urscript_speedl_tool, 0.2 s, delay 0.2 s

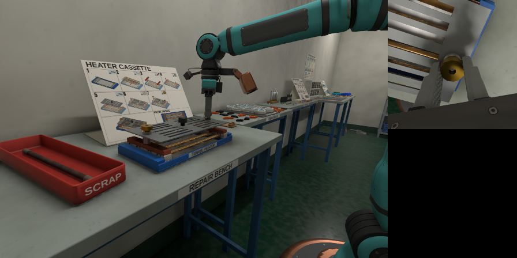R 56 121 706, 0 100 1, 13 -1 99, 27. Camera 217, 1 25 97, 100 -3 0

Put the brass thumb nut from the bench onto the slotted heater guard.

speedl(in_tool([0.001, -0.002, 0.002, 0.00, 0.00, -0.77]), a=5)
rq_move(158)
